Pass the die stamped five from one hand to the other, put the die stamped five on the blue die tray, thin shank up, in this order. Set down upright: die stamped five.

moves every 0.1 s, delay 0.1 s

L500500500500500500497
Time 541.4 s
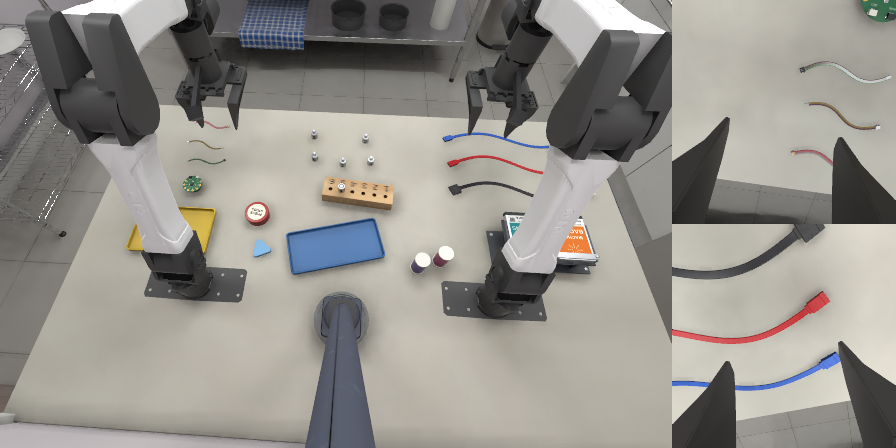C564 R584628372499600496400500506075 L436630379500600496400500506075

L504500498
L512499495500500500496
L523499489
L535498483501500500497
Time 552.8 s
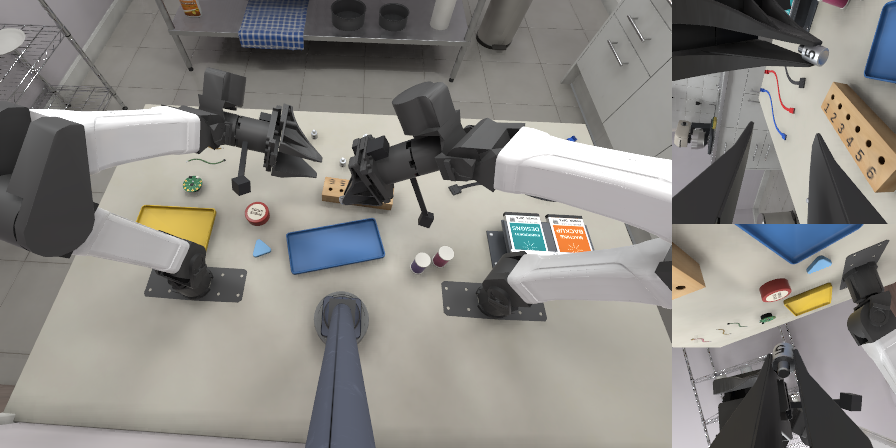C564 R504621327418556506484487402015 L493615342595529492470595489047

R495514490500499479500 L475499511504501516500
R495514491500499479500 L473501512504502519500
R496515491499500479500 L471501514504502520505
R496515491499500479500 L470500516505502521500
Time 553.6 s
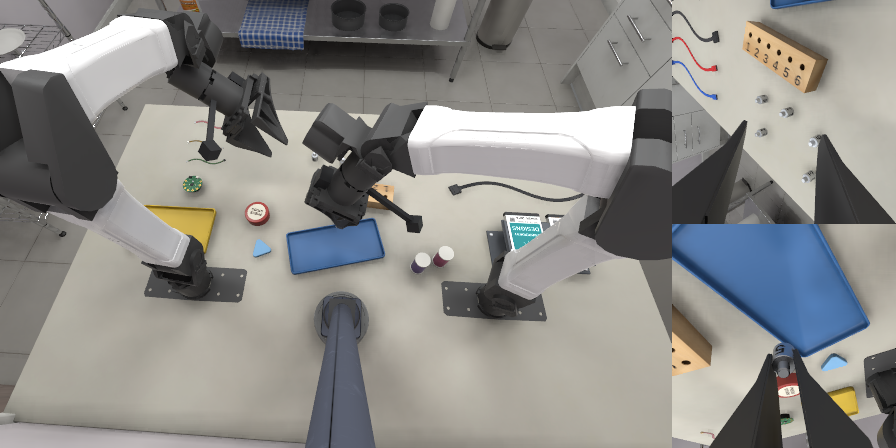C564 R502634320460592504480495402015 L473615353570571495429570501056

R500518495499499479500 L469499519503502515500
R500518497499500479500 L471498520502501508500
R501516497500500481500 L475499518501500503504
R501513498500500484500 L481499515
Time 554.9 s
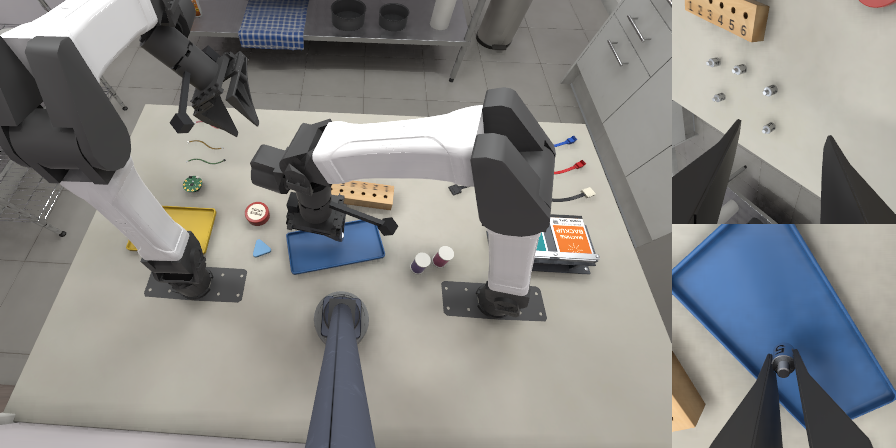C564 R502644318499600502480502402015 L458614363557582497418557505060

R502514499
R502512500
R500510499
R500507500
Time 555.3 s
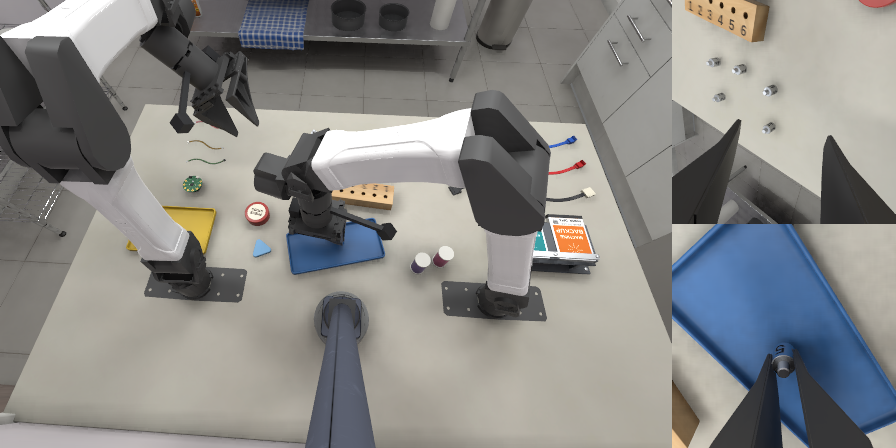C564 R503649318500600502479502402015 L458614363557582497418557505060

R501505501
hold
hold
R501503500500500499521
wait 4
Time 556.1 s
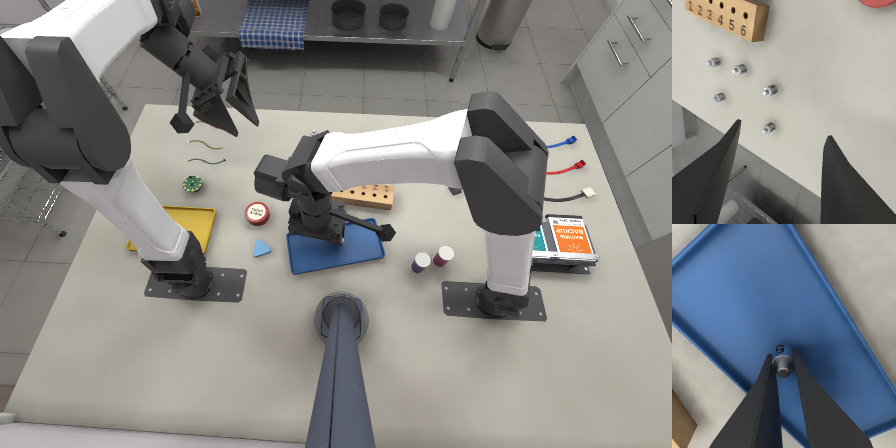C564 R503650318500600502479502402015 L458614363557582497418557505060

hold
hold
hold
R501500500500500499503
R501495500
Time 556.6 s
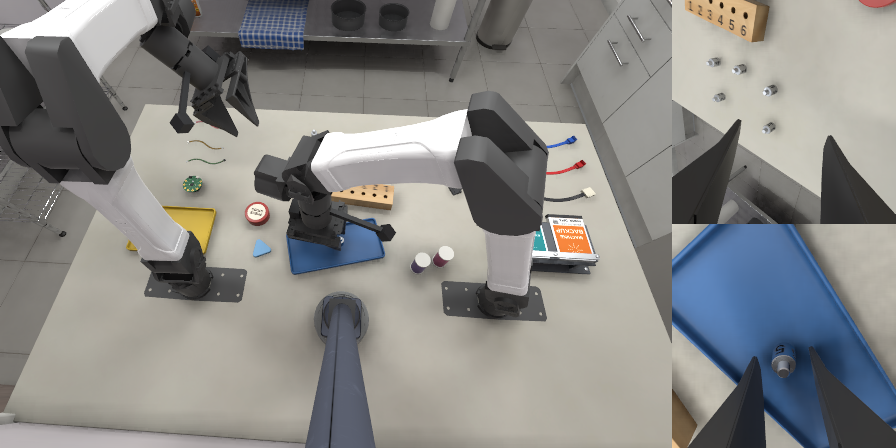C564 R503650318500600502479502402036 L458614363557582497418557505060

R502486501500500500503
R503474501
R506466502500500501503
R510462504
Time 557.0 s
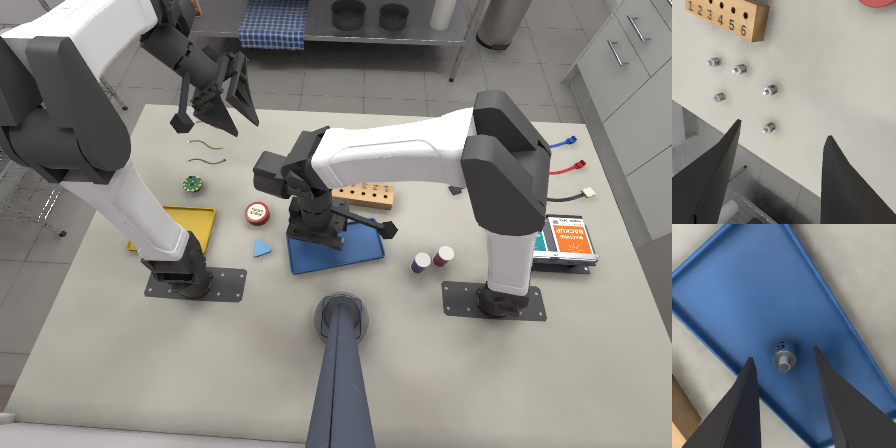C564 R504646318501600501479501402042 L458614363557582497418557505060

R514466505
R516473505
R515481504500500500505
R512488503
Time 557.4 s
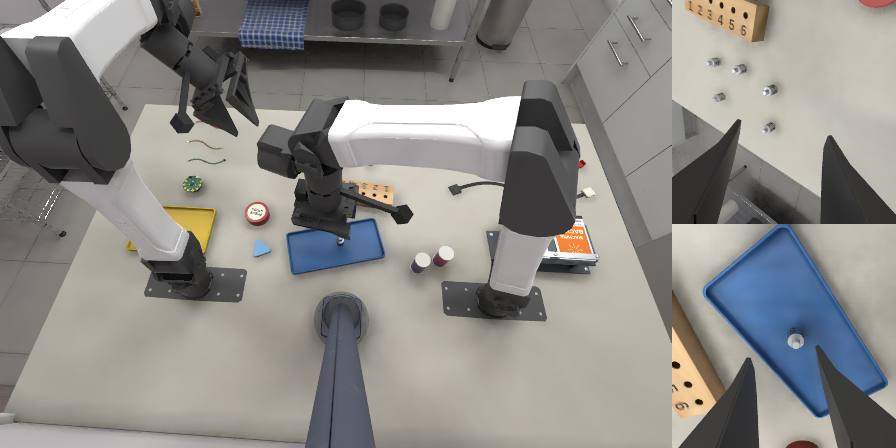C564 R508634319500600501479501402045 L458614363557582497418557505060

R508492501
hold
hold
hold
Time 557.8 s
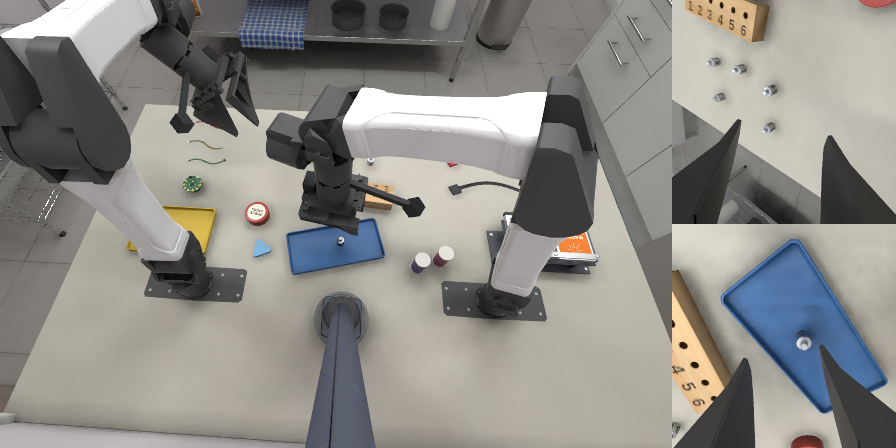C564 R511631320500600501479501402050 L458614363557582497418557505060

hold
hold
hold
hold
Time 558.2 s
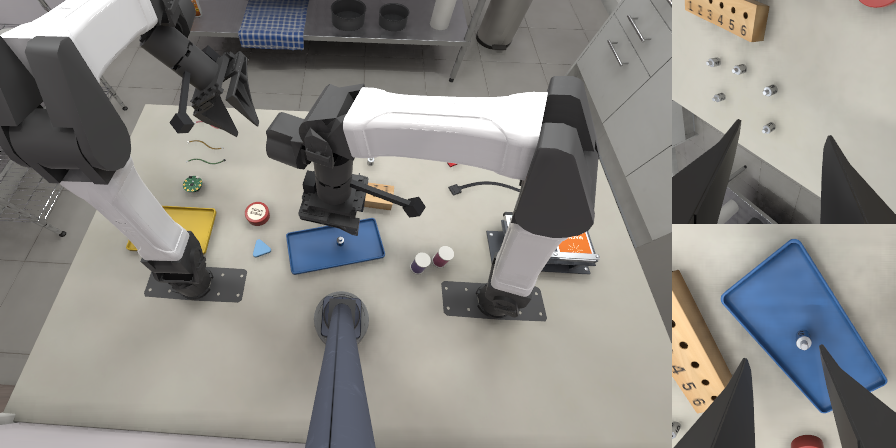C564 R511631320500600501479501402050 L458614363557582497418557505060

hold
hold
hold
hold
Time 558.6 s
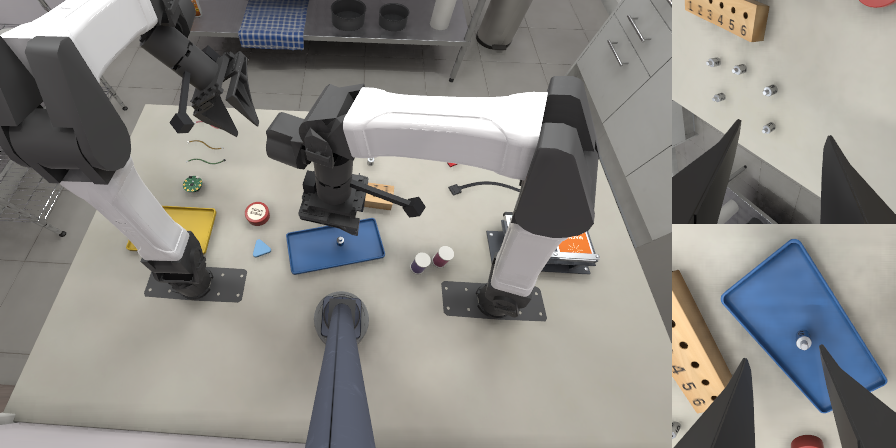C564 R511631320500600501479501402050 L458614363557582497418557505060

done
